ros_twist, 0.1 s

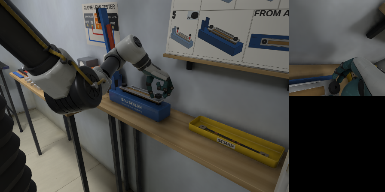R 481 -465 104, 0 0 -100, 22 -98 0, 34, tips 15 22 124, 24 72 126, 6 71 125, -10 40 63, -22 39 56. Base. Camera -237 -477 424, 91 9 -41, 8 -100 -3

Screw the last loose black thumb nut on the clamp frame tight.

twist: {linear: {x: -0.001, y: -0.008, z: -0.004}, angular: {x: 0.01, y: -0.04, z: 1.31}}
gripper: {position: 0.034}
thumb: {thumb_x: 0.000, thumb_y: 0.000, thumb_z: 0.000}
index: {index_x: 0.000, index_y: 0.000, index_z: 0.000}
middle: {middle_x: 0.000, middle_y: 0.000, middle_z: 0.000}
ring: {ring_x: 0.001, ring_y: 0.001, ring_z: 0.013}
little: {little_x: 0.008, little_y: 0.002, little_z: 0.014}
cmd_vel: {linear: {x: 0.000, y: 0.000}, angular: {z: 0.00}}
